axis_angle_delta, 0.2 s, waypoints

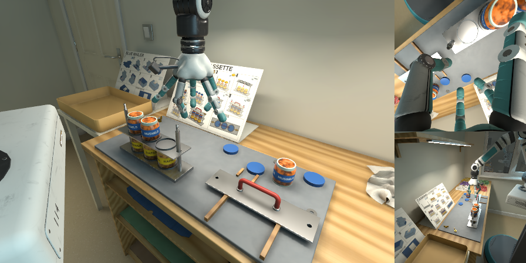R 476 218 1036, 0 1 -100, 90 44 0, 64, tips 0 -40 147, 112 -36 130, 23 32 146, -23 33 147, -111 -36 131. Base. Camera 227 -247 1252, 43 76 -48, 87 -49 -1

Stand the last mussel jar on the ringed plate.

position: 7.9 -7.8 -3.3; rotation: -0.54 -0.53 -0.66 0.8; thumb: 0.0 -0.1 0.0; index: 0.1 -0.1 -0.1; middle: 0.0 0.0 0.0; ring: 0.0 0.0 0.0; little: -0.2 -0.1 -0.2
base: 0.0 0.0 0.0
